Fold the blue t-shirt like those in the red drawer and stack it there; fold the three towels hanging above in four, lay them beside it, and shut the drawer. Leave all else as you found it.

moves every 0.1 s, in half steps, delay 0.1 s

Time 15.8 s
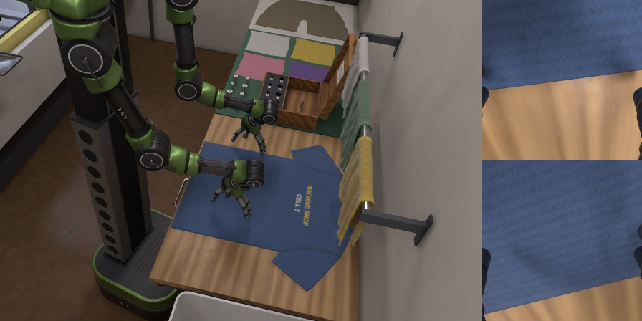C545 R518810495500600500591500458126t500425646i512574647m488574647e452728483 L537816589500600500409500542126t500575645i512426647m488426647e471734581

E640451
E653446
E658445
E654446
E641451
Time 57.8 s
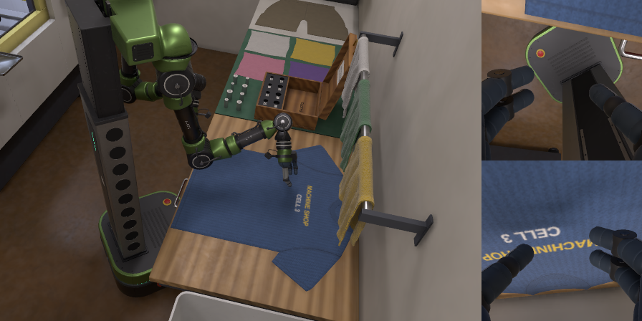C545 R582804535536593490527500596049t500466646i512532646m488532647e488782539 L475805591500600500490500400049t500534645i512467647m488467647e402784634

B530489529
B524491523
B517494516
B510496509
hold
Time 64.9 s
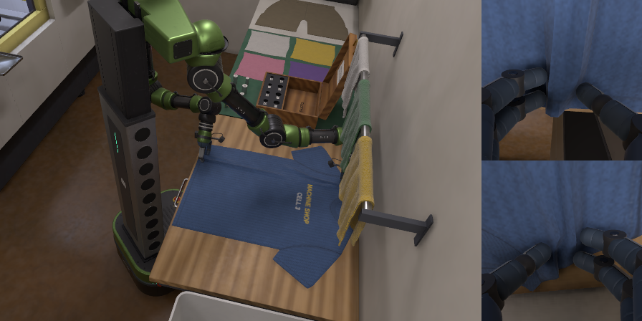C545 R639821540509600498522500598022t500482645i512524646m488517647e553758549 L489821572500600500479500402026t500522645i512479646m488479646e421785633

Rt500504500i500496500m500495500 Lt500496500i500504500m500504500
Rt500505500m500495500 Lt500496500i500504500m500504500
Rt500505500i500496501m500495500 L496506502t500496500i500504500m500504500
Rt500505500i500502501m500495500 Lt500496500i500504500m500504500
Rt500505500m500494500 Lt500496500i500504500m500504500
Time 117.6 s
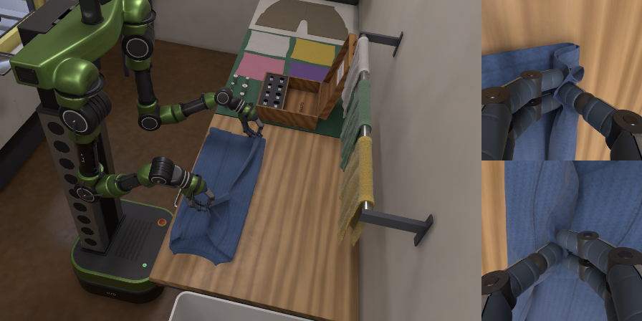C545 R494799485538592501408538495000t500492645i512504646m488505647e386800504 L546812603546588485583452473000t500506645i512493646m488493646e425801609

R469564506502502491500 L490520502498500488500
R474564505502502491500 L492520501496500489500
R480558502500502492500 L492518501496500491500
R486550501 L494514501497500493500
R490538502499500494500 L496512501499500494500
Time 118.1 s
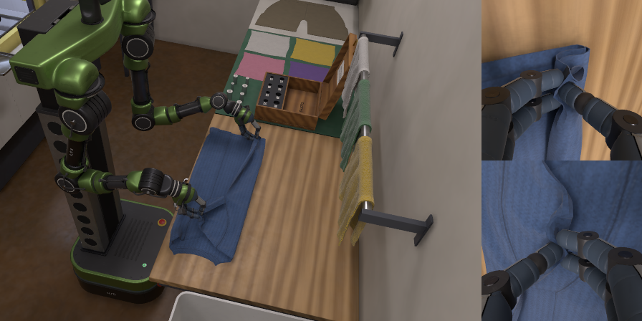C545 R488811486544590501410544496000t500492645i512504646m488505647e370796510 L544816603552584483580445475000t500506645i512493646m488493646e418801608

R494524501499500496500
hold
L498500500
hold
hold
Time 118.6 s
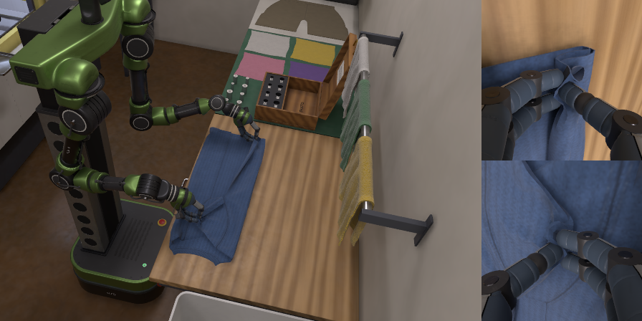C545 R487817486546589501411546496000t500492645i512504646m488505647e366794511 L544818603554582483578443475000t500506645i512493646m488493646e416801608

hold
hold
R500498502
R502498502
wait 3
R498500498500500502500m500479489 L498498500500500502500t500477486m500518491
R496500499501500504500t500517490i500488493m500486492 L496498501501500504500t500484491i500512494m500512494
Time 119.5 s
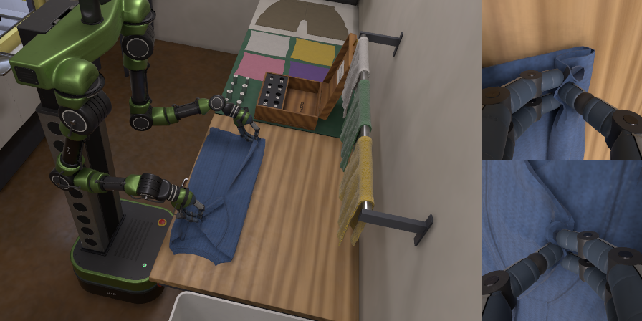C545 R487817486546589501411546496000t500492645i512504646m488505647e366794511 L544818603554582483578443475000t500506645i512493646m488493646e416801608

R496500501501500506500t500503497i500501498m500500497 L496498501501500508500t500499497i500500498m500500498
R496500501500500508500t500492500i500511500m500510499 L496498501504500511500t500510501i500492501m500492501
R496500501500500510500t500490501i500512501m500512500 L496496501505502515500t500512501i500491501m500490501
R494500501500500510500t500489502i500512501m500512501 L496496501505502515500t500512502i500491501m500490501
R494500501500500510500t500495501i500505501m500505501 L496496501505502515500t500505501i500496501m500495501
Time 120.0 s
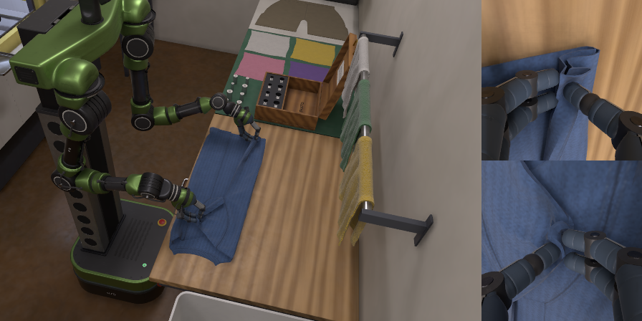C545 R487817486542591501409542496007t500487645i512511646m488511646e368795510 L543818604549586484581448474008t500513645i512488646m488488646e419801608

R494500501500500510500t500499500i500501500 L494498501505500515500i500499500m500499500
R496500501500500510500m500499500 L496496501505500513500t500499500
L496498499502500510500
R498498500501500504500 L498498498501500506500
hold
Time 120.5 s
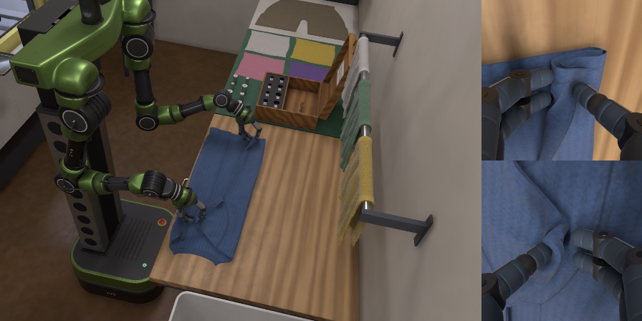C545 R486817487536593501407536496017t500482646i512516647m488516647e371796509 L543818604541590487586457472017t500518646i512484647m488483647e423801609

R498498500
hold
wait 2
R492500501499500504500 L492500500503502506500
R486500503500498510500 L488500500504502511500
R479500506499498516500 L482500499505502517500
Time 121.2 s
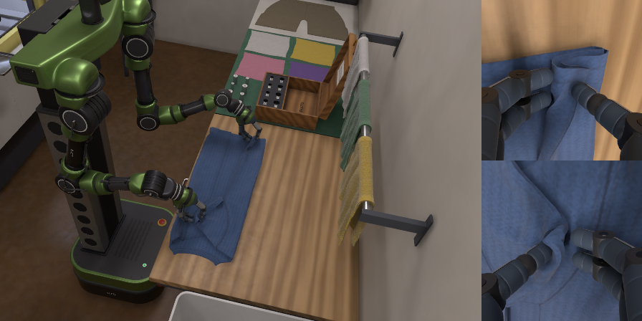C545 R486817487534594502406534496017t500483646i512516647m488516647e371796509 L542818604538591487587460471017t500517646i512484647m488484647e424801609

R473502507498498521500 L475502499508502523500
R467502508498498523500 L467502500509504527500
R465500509498498523500 L464500503509504527500
R463498509500496520500 L460498506508502521500
R465498509499496515500 L458498506505502515500
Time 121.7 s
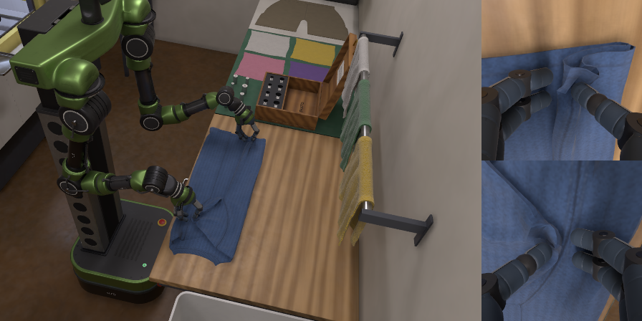C545 R480818488521598501402521495017t500483646i512516647m488516647e373797507 L537818604523597492591475467017t500517646i512484647m488484647e428801609

R467500508500498510500 L456498506504500511500
R469498508500498508500 L457498508504500509500
R473496507500498508500 L459496508503500507500
R477492506500496508500 L463490507501502506500
R485482505500496508500 L469480506501504504500
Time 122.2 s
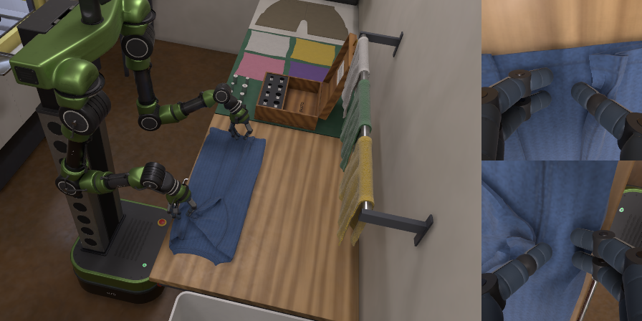C545 R473818490512599501401512493016t500483646i512516647m488516647e371796507 L528818605515599495593484466017t500517646i512484647m488484647e425801609

R488474502499496506500 L474470505500504502500
R492470501499496504500 L480466504500504500500
R494470501499496504500 L486466503500504500500
R498472500 L492470501
R498478500500498502500 L494476501
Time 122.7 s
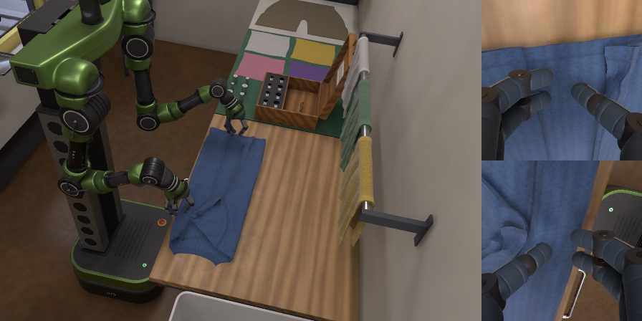C545 R471814491508600501401508490016t500483646i512516647m488516647e374797506 L524814606513599495592486464017t500517646i512484647m488484647e424801609

R498486500 L496484501
hold
hold
hold
hold
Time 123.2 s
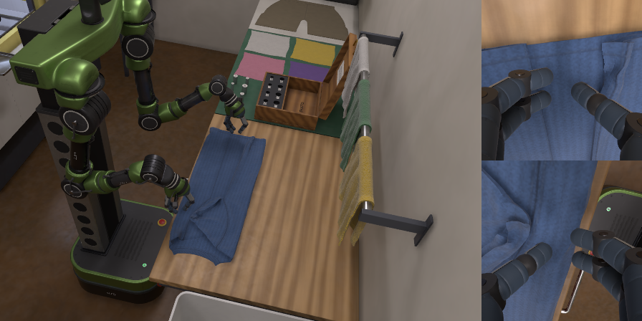C545 R471810491507600501401507489016t500483646i512516647m488516647e377798506 L523810607513599495592486463017t500517646i512484647m488484647e426801609

R498494500 L498494500
R498482500e502484500 L498482500e500484500
R498466500e502466500 L498466500e500466500
R498448498e504452499 L498448500e502452500
R498438498e508448499 L498438500e506446501
R498438500e508448499 L498436500e506446501
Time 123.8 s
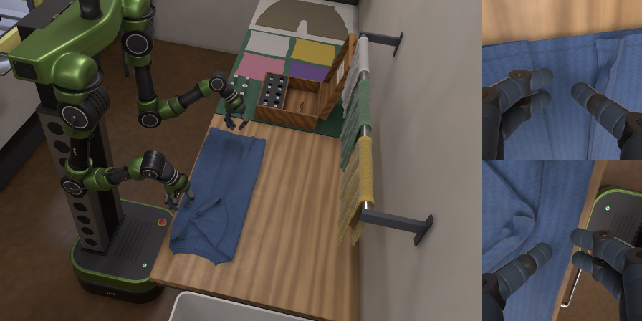C545 R471805491507600501401507489016t500483646i512516647m488516647e377794505 L523805607513599495592486463017t500517646i512484647m488484647e426797609

R498442500e504448499 L500440500e504446501
R498444500e502448500 L498444500e502446500
R498446500e500446500 L498446498e500446500
R498452500e496446501 L498452498e496446499
R498466500e490450502 L498466500e492452500
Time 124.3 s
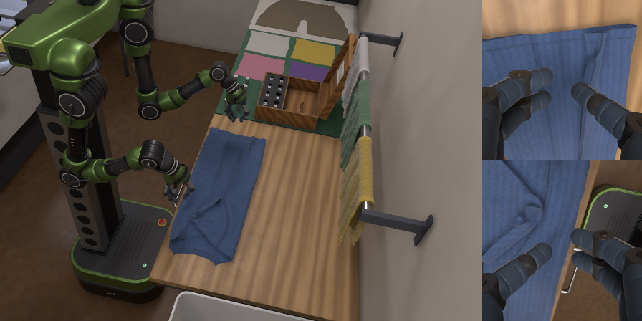C545 R471792491507600501401507489016t500483646i512516647m488516647e378783505 L523792607513599495592486463017t500517646i512484647m488484647e427786609

L498482500
hold
hold
hold
B500499502
B498497508
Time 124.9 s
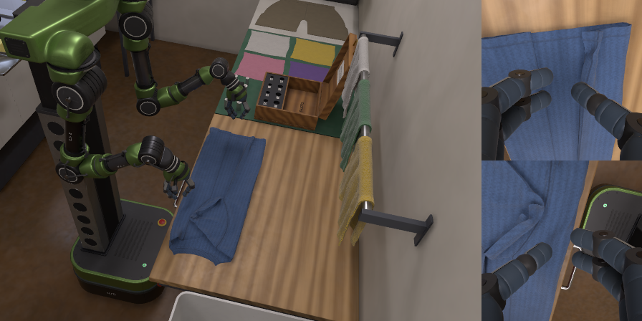C545 R471789491507600501401507489016t500483646i512516647m488516647e377777506 L523789607513599495592486463017t500517646i512484647m488484647e426780609

B496495518
B495491529
B494488540
B492485549
B490482556
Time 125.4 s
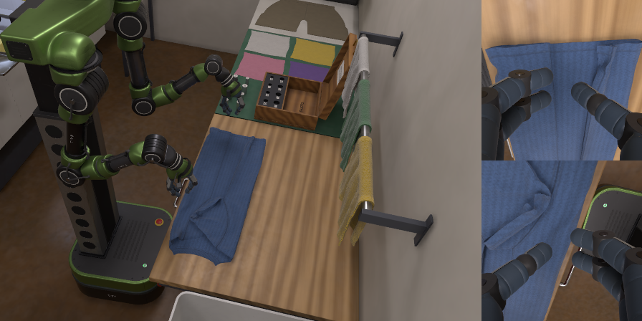C545 R474789495507600501402507481016t500483646i512516647m488516647e378777501 L516789615513599496595486471017t500517646i512484647m488484647e419780608

B489480563
B489478569
B489477573
B488476577
B487476579
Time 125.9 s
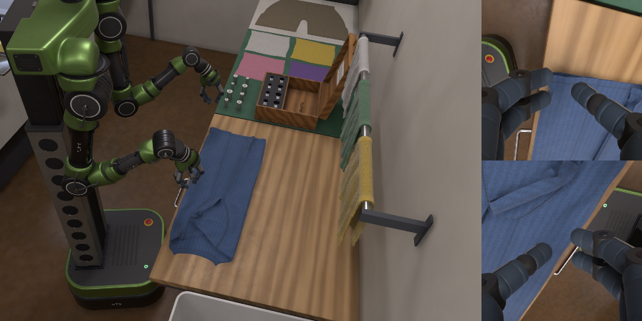C545 R480789506506600503410507457016t500483646i512516647m488516647e386777490 L491789633514599499599486495017t500517646i512484647m488484647e398780603

B487475579
B488475578
B488476576
B489477572
B489479567
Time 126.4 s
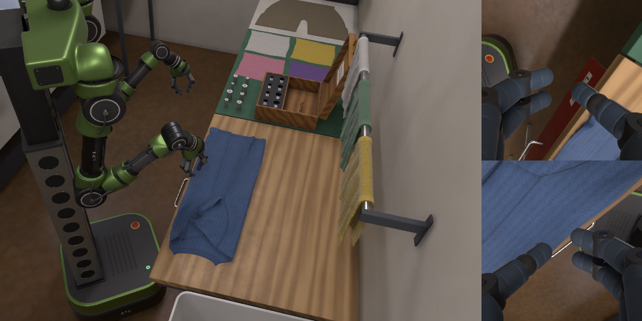C545 R483789522505600505426507433016t500483646i512516647m488516647e398777479 L456789647514599503596486525017t500517646i512484647m488484647e376780591

B490481560
B491484553
B493487544
B494489535
B496492525
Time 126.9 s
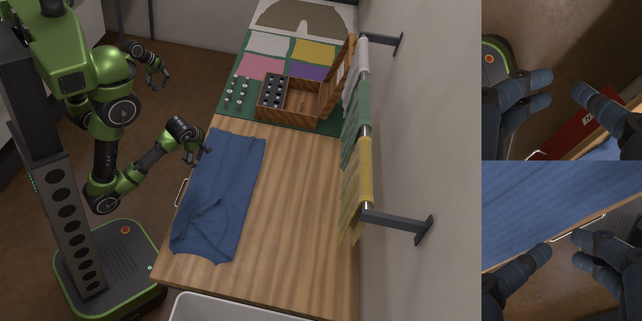C545 R482789534504600506443507418016t500483646i512516647m488516647e408777473 L429789649513599506588486545017t500517646i512484647m488484647e363780578

B497496515
hold
hold
hold
hold
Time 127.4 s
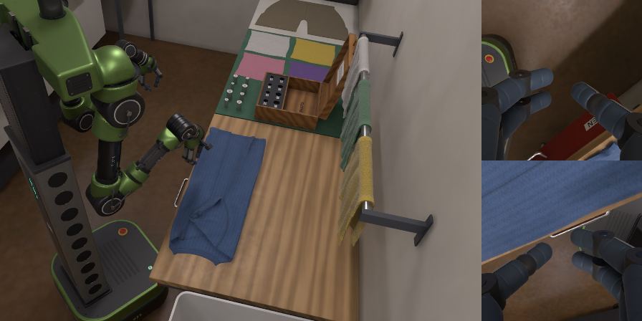C545 R481789537504600506447507415016t500483646i512516647m488516647e411777472 L422789649512599507586486549017t500517646i512484647m488484647e360780575

hold
R507508504t500498500i500502500m500502500 L507506498500506503500t500502500i500498500m500499500
R518516513500498500500t500492500i500508500m500508500 L516514500500514506500t500508500i500492500m500493500
R529526525500496500500 L527524502501522508500
R538532533 L534530503501528511500m500494500
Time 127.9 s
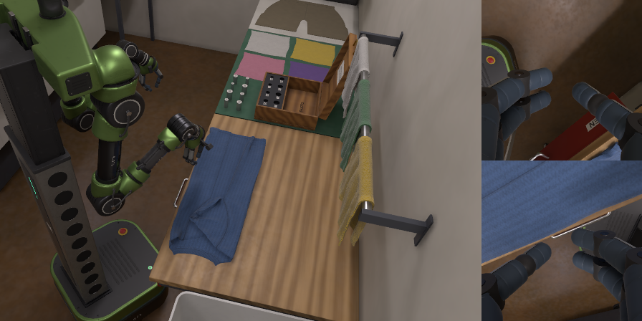C545 R482790538504600506447507415020t500480646i512518647m488518647e412777473 L424790650511599507587487547020t500519646i512482647m488482647e361780575

R545534539497494500500t500498500i500502500 L543532503501534514500t500502500
R551532542497494500500 L550528501501540514500
R554522544497494500500 L554520499503542515500
R556514546500494500500 L556514496501544514500
R556506546500494500500 L556508493501544514500
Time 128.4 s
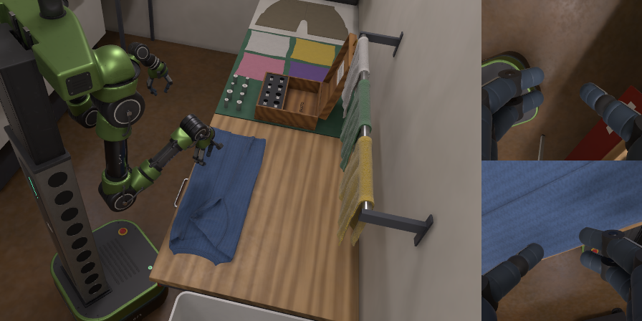C545 R491796545503600504450505413032t500475646i512524647m488524647e421779480 L431795650504600506596495527032t500525646i512476647m488476647e366779582

R556502546500494500500 L556504493500544513500
R556498546498494499500 L558500492501544511500
R554498544498494499500 L559500490501544511500
R554500544500494500500 L560502486502544510500
R553502543500494500500 L560504483501546508500
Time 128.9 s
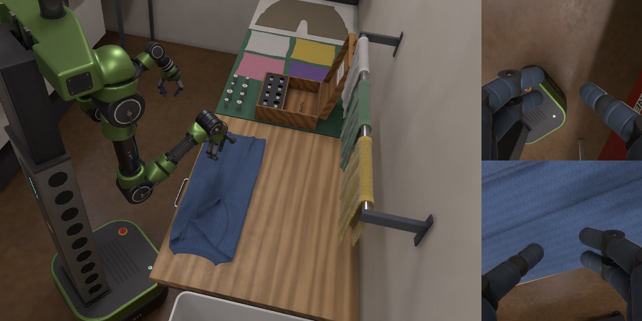C545 R504798556503600503454504411032t500475646i512524647m488524647e433780490 L445797649495600507600506492032t500525646i512476647m488476647e376776590

R553504543500494500500 L558506482501546508500
R553508543 L561508479499546507500
R553510543499496502500 L562510477499546507500
R551510542499494502500 L561510476499546507500
R551510542 L560510473499546504500
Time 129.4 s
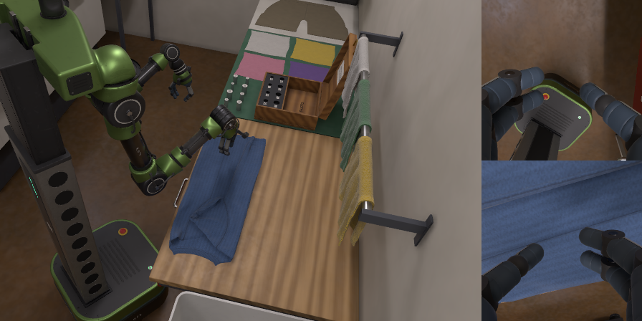C545 R515799565502600503458503409032t500475646i512524647m488524647e444778499 L457799646491599510591512460032t500525646i512476647m488476647e385772594

R551510542500494500500 L560508470497546503500
R550508540 L561508466496544502500
R550508540498494499500 L560510462496544502500
R548508539 L559510459496546502500
R547508541498494499500 L559510456496546502500
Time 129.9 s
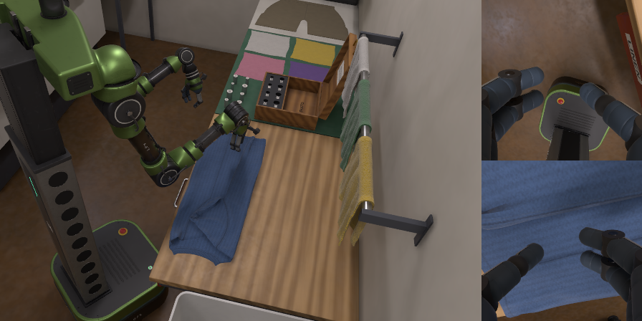C545 R526802574501600502461502408032t500475646i512524647m488524647e455774506 L470801639491599511572514433032t500525646i512476647m488476647e395768597

R545508539500496500500 L559508453496546502500
R545508539500496500500 L557508452494546500500
R545510536500496500500 L556508448494546498500
R544510535500496500500 L554510444493546499500
R544508535500494500500 L552508439491546498500
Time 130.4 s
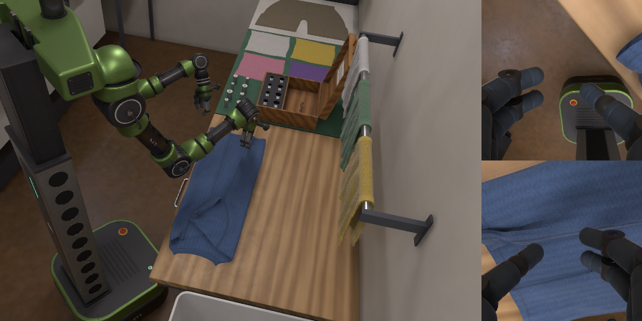C545 R537804582500600501465501407032t500475646i512524647m488524647e464769514 L483804630494599511546512412032t500525646i512476647m488476647e405763597

R542506534 L551506438491544498500
R542504534500496500500 L548506436490544496500
R538504533500496500500 L546504434490544496500
R535502530500496500500 L541502435490542496500
R532502527500496500500 L535502438490538496500
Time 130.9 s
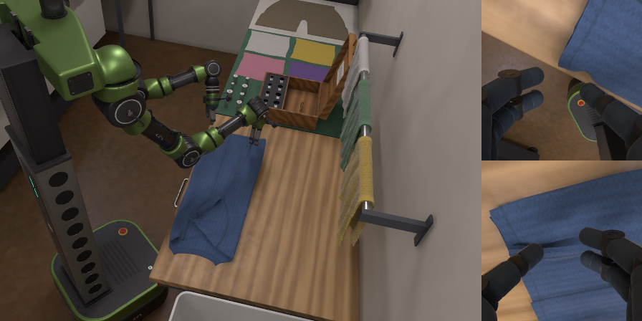C545 R546806590500600500468500405032t500475646i512524647m488524647e472763520 L494806617498600506515506401032t500525646i512476647m488476647e414757596

R526500522 L529502445491532498500
R520500517 L521500457494524498500
R511498509501498498500 L511500472496516499500
L505498485
hold
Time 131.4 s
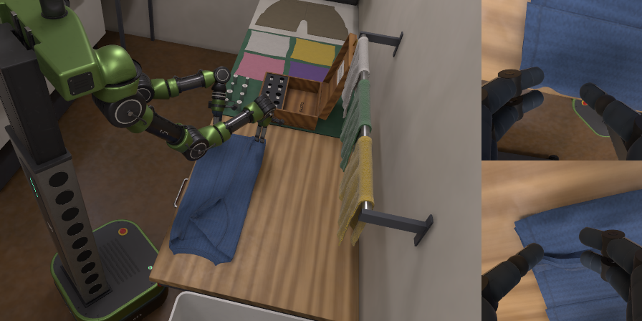C545 R552806594500600500470500405032t500475646i512524647m488524647e478757524 L501806606500600501493501400032t500525646i512476647m488476647e420752594

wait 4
L496498502
hold
hold
hold
R495502506 L495502506
R494506513500498500500 L495508512500502500500
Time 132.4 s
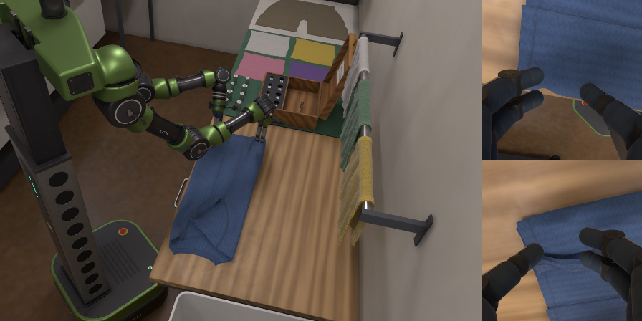C545 R552806594500600501470501405032t500475646i512524647m488524647e478757524 L501806606500600500492500400032t500525646i512476647m488476647e421752594

R494512522498494499500 L493514518500506500500
R493518526498492499500 L493520523500508500500
R495526527498490499500 L492528525500510500500
R493534526500490500500 L493534523498510499500
R496536520500492500500 L494536519501510498500
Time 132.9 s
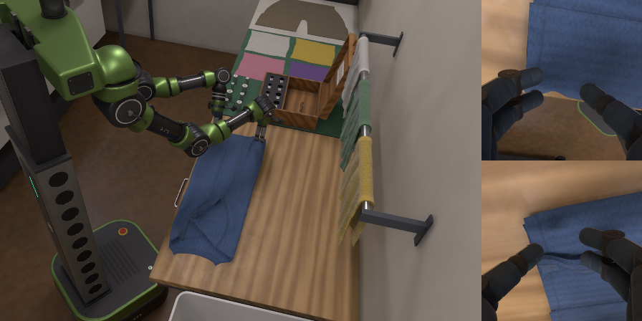C545 R551810598500600500474500404032t500475646i512524647m488524647e479755527 L500810609500600500488500401032t500525646i512476647m488476647e421750595

R498536514500494500500 L495536512501508498500
R498532509 L496530507501506498500
R497524503 L497524503500504500500
R496514502 L496514502
R497506500 L497506500500502500500
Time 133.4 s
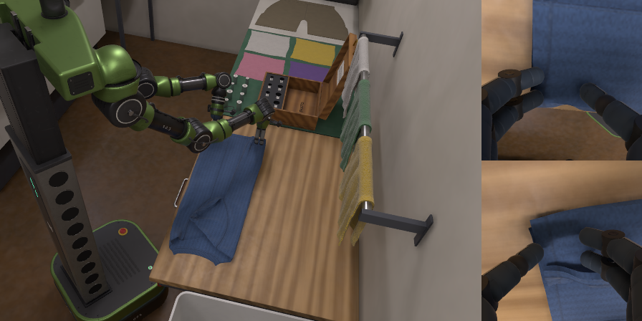C545 R551817602500600499478499403032t500475646i512524647m488524647e480752529 L500817612500600500483500402032t500525646i512476647m488476647e423748597

hold
hold
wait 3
R497500500 L496500499
R496502499 L496504499
R496506499 L496506499
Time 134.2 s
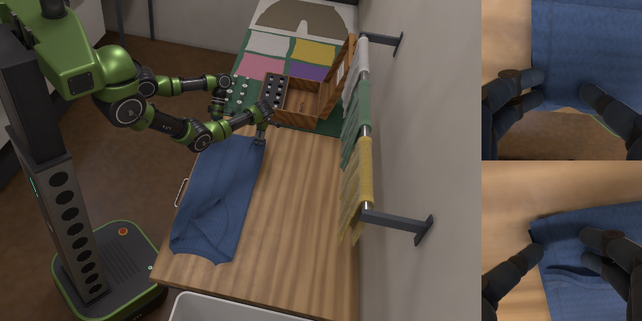C545 R551818602500600500478500403032t500475646i512524647m488524647e481752529 L500818612500600500482500402032t500525646i512476647m488476647e423748597

R497506497 L497508500
R498508499 L498506499
R498506499 L497506500
R497506500 L496506499
R497506500 L496506499
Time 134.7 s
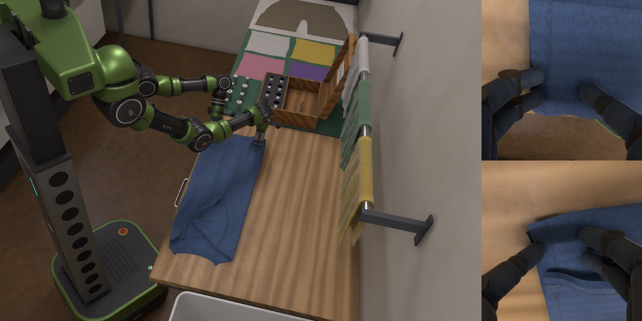C545 R551820602500600500478500402032t500475646i512524647m488524647e481752530 L500820612500600500482500402032t500525646i512476647m488477647e424747598

R497506500 L496508499
Lm500499500
hold
hold
hold
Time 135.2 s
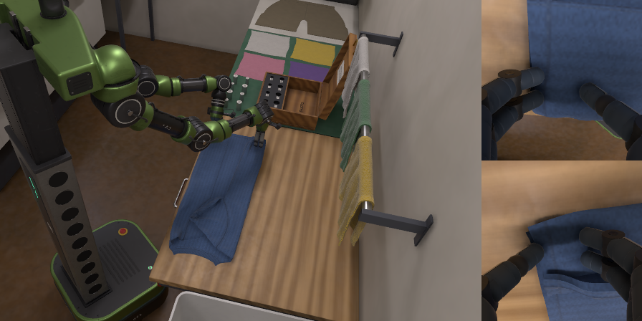C545 R551821602500600500478500403032t500475645i512524647m488524647e481751530 L500820612500600500482500402032t500525646i512476646m488477646e424747598

R497504497m500499500
Rt500505500i500495500m500495500 Lt500495500i500504501m500504501
Li500504500
R497506497t500505500i500495500m500495500 Lt500495500i500505500m500504500
Rt500505500i500495500m500495500 L497504497t500495500i500505500m500505500
Rt500505500i500495500m500495500 Lt500495500i500505500m500505500
Rt500505500i500495500m500495500 Lt500494500i500505500m500505500
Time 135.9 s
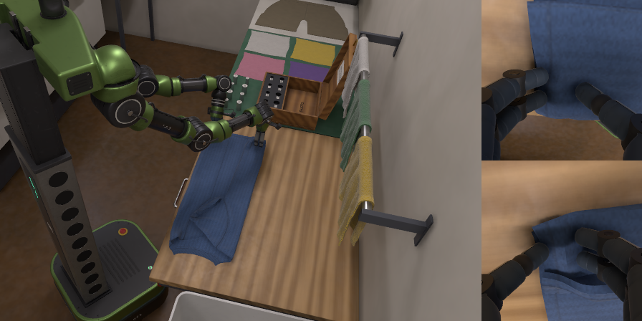C545 R551821602500600500478500403022t500480646i512520647m488520647e481751530 L500820612500600500482500402024t500521646i512480646m488480647e424747598

Rt500505500i500495500m500495500 L496506499t500494500i500505500m500505500
R497506500t500505500i500495500m500495500 Lt500494500i500505500m500505500
Rt500505500i500494500m500495500 Lt500494499m500505500
Rt500506500i500494500m500495500 Lt500494499i500505500m500505500
Rt500506500i500494500m500494500 Lt500494499i500505500m500506500
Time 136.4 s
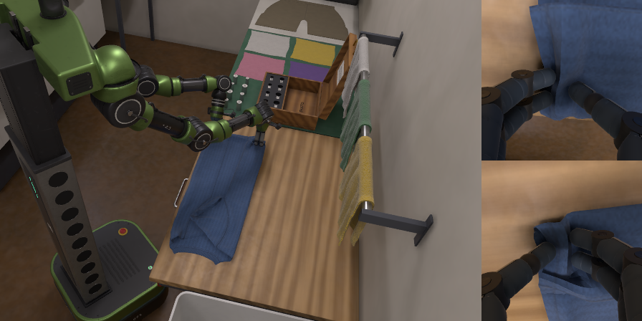C545 R551821602500600500478500403011t500487646i512515647m488515647e481751530 L500820612500600500482500402011t500514646i512486646m488486647e424746598

Rt500506500i500493500m500494500 L496504499t500494500i500505500
Rt500506499i500493499m500494499 Lt500499500i500505500m500506500
R496506499t500507499i500498499m500493499 L496506499i500506500m500507500
Rt500502499m500493499 Li500506500m500507499
Rt500502499i500497499m500498499 Li500506499m500502499
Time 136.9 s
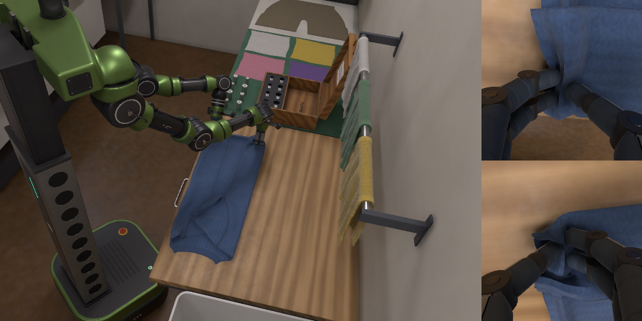C545 R551820602500600499478500403002t500492646i512512648m488511647e481751530 L500820612500600500482500402005t500512646i512491647m488490648e424746598

Rt500511494i500489496m500491496 Li500507499
Rt500521489i500482493m500484493 Lt500497499i500502499m500503499
R496504499t500526484i500477489m500479489 L495504496t500488495i500508496m500510496
Rm500479490 Lt500479490i500515492m500517493
Ri500479490 Lt500473485i500520489m500521489
R496506499 L496506499m500520490
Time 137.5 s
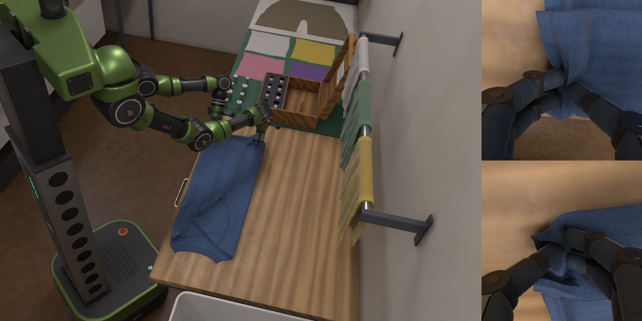C545 R551821602500600500478500403000t500493645i512510647m488510647e481752530 L500820612500600500482500402002t500512646i512494647m488493647e424747598

Lt500475486
L496504499
hold
hold
L496506499
hold
hold
L496504499
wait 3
L496506499
hold
hold
R497508500 L496504499
hold
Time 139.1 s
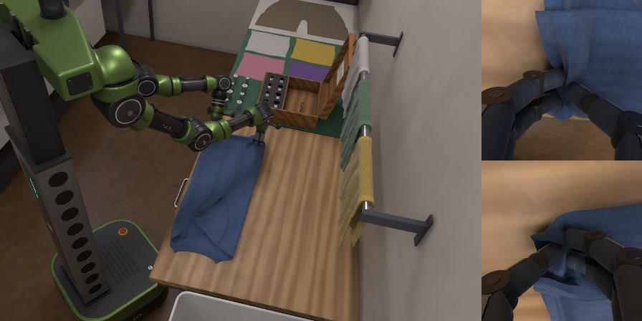C545 R551821602500600500478500403000t500493645i512510647m488510647e481751530 L500820612500600500482500402000t500511645i512494646m488494646e424746598

R496506499
L496506499
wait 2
R497496497503498500500 L495496496503500497500
R495486493506498500500 L495486493502498494500
R495470488508498499500 L492472488506498490500
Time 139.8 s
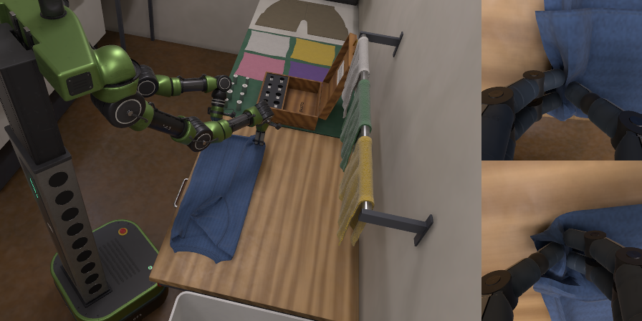C545 R551821602500600500478500402000t500494645i512510647m488510647e481752530 L500820612501600500482501402000t500511645i512495647m488494646e424747598

R494456482510500498500 L490458484507498485500
R494444476510500498500 L488448477507498482500
R491440471510500498500 L489440472506498481500
R491440468510500498500 L489440470503498481500
R492440467510500498500 L489440467501498480500
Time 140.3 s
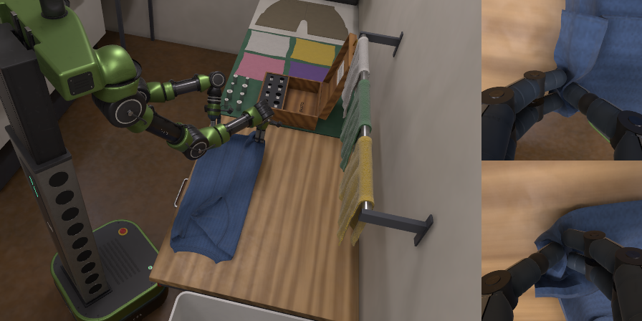C545 R551814599501600506479506402000t500494645i512509647m488510647e477758524 L499813610509599504484506402000t500509644i512495646m488495646e415757593

R492442464510500498500 L489442464500498479500
R490444460508500499500 L486444461500498479500
R488444458508500499500 L486446459500498479500
R488446455507500498500 L485448456499498480500
R488448455507500498500 L487448454499500480500
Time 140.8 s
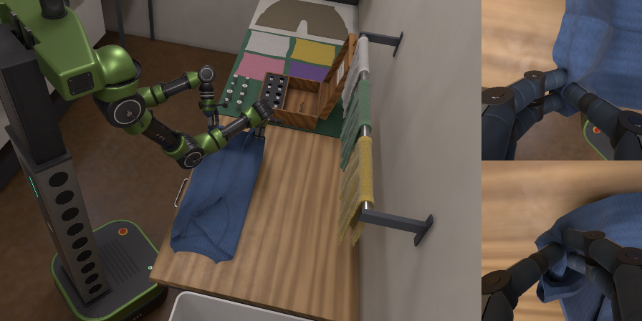C545 R549800591503599513479514403000t500494645i512509647m488510647e473763518 L497800602525597506487509401000t500509644i512495646m488495646e406765588

R488450453507500498500 L487450454496500480500
R489452451507500498500 L485454453496500480500
R488456447506500500500 L485458450496500480500
R487458444506500500500 L486460446497500479500
R486462443506500500500 L486464443497498482500
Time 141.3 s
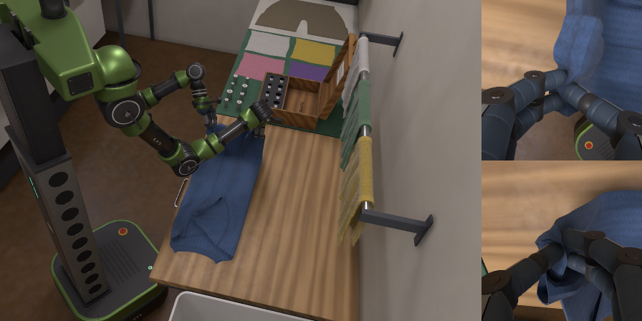C545 R547790581504598519479519404000t500494645i512509647m488510647e471767512 L495790592539592504488509401000t500509644i512496646m488495646e399769583

R487466441507500498500 L484466442497498482500
R486470440507500498500 L484468442497498485500
R486474443506500500500 L483474443496500486500
R486478446506500500500 L485478447498500487500
R488482455 L488484455498500490500
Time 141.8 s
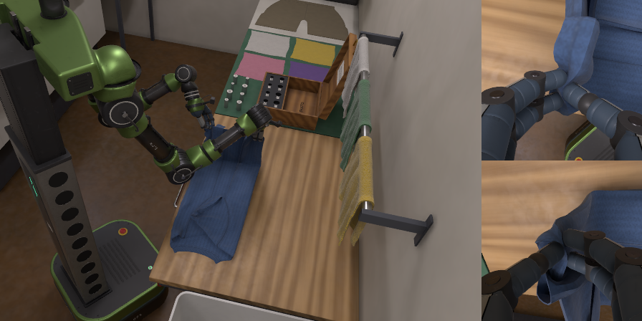C545 R545783569505597523479524405000t500494645i512509647m488510647e467770505 L493783580550587503490509401000t500509644i512496646m488495646e392773579

R492488464 L490488465498500490500
R493492478 L493492478
hold
hold
hold
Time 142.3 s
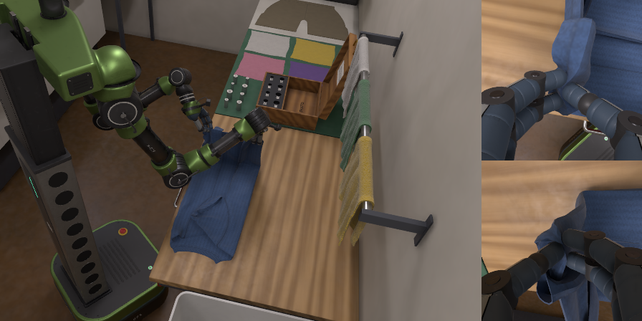C545 R543781562505597525479526406000t500494645i512509647m488510647e466771502 L491781573555584502491508401000t500509644i512496646m488495646e388775576

hold
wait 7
B499499500
B493495500
B485489500
B476482500
